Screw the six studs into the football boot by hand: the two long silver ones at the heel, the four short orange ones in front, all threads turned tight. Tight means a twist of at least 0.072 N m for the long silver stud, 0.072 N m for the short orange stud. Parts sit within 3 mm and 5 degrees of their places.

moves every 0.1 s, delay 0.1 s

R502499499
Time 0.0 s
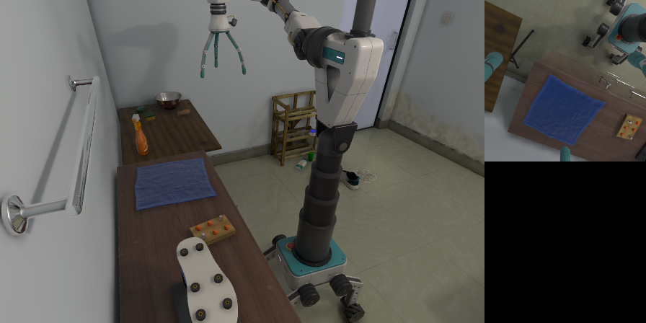C533 R480571533500600500528500404175t500404700i583548700m417548700e535503603

B500503500
B500512500
B500525500
B500537500
B500548501
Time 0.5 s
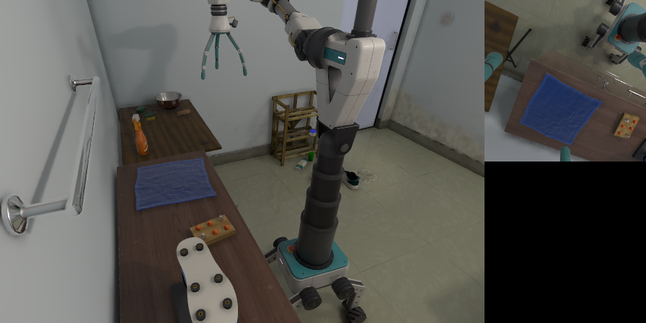C533 R482571526500600499528499404175t500404700i583548700m417548700e537502593

R503496491 B500556501
B500561500
B500563500
B500563501
B500562501
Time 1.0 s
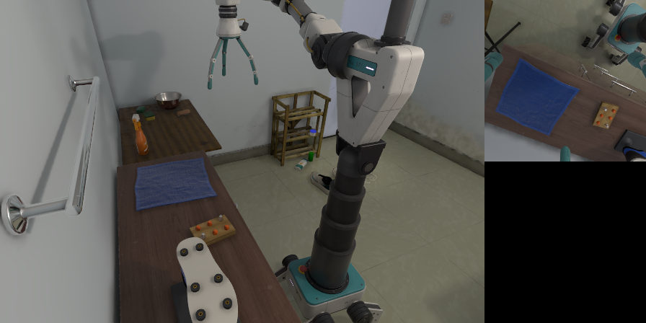C533 R492570491500600500528500404175t500404700i583548700m417548700e546502561

B500558500
B500553500
B500545501
B500535501
B500523500
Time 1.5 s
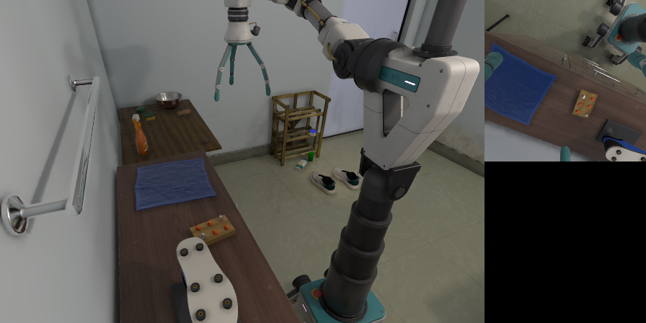C533 R499570465500600500528500404175t500404700i583548700m417548700e553505537

B500511500
hold
hold
B500501500
R501499500
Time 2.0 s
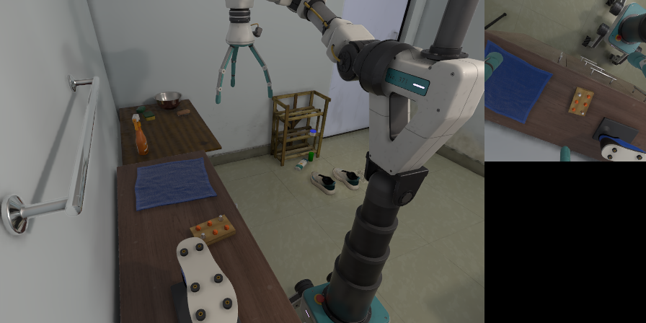C533 R499571465500600499528499404175t500404700i583548700m417548700e554505535

R501499498499499500500
R500501499499498500500e503511507
R497504505497496500500e505519511
R494507510495495501500e507525513
R492511513494493501500e507533516
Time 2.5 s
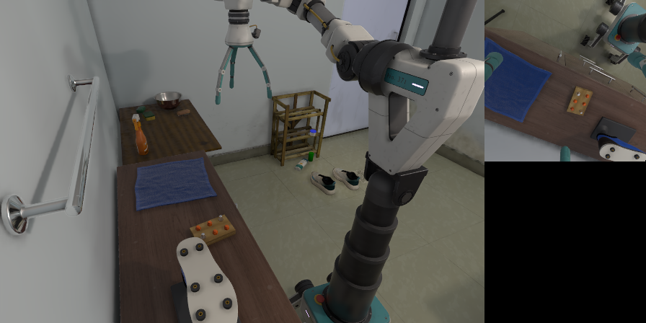C533 R498572465500600497531497405175t500404700i583548700m417548700e555508535

R491515514493491501500e506538516
R490519513492489501500e505544516
R488523510491487501500e501549514
R487527505490485501500e498553512
R485531500490482501500e491559508
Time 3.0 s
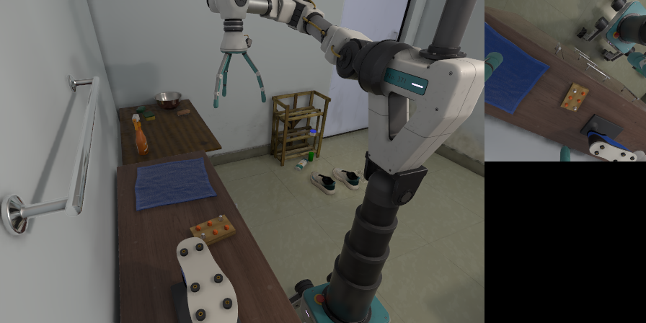C533 R494580470501599484546486412175t500404700i583548700m417548700e557524541

R484534493490478502500e485560503
R482536484490475503500e482562498
R481538475490472504500e475556493
R480538466491469505500e470552486
R480537457492467506500e463545479
